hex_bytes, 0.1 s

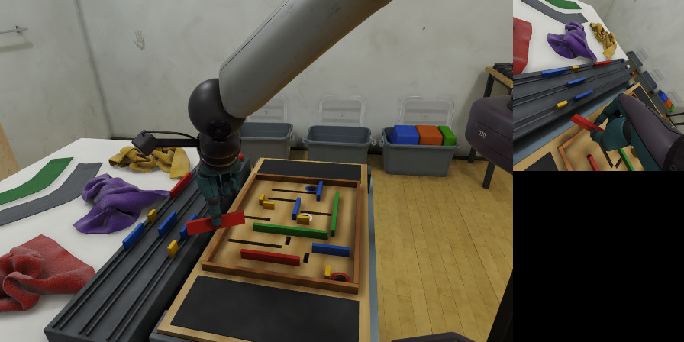R -93 351 517, 3 99 -14, -24 14 96, 0, tips 15 36 124, 16 55 126, 6 44 68, -10 41 61, -22 40 55. Base. Camera 481, -3 45 89, 100 6 0

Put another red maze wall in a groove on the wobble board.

74481C824828828942FFF800800800800800800800800800800800800800800800800800800
